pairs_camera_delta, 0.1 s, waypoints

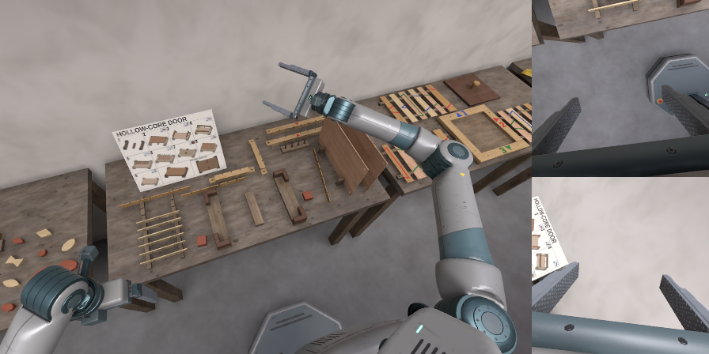R 31 -329 913, -82 -45 36, 40 -89 -21, 128. L -359 330 655, -2 52 85, 96 -24 16, 128. Base. Camera 1904, 2 -52 -85

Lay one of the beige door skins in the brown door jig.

R: position x=+48 y=-7 z=+36 rotation rx=-15.9 ry=+4.1 rz=+8.8 | L: position x=+0 y=+0 z=+0 rotation rx=+0.0 ry=-0.1 rz=+0.0 | base forward=+0 left=+0 turn_left=+0.0
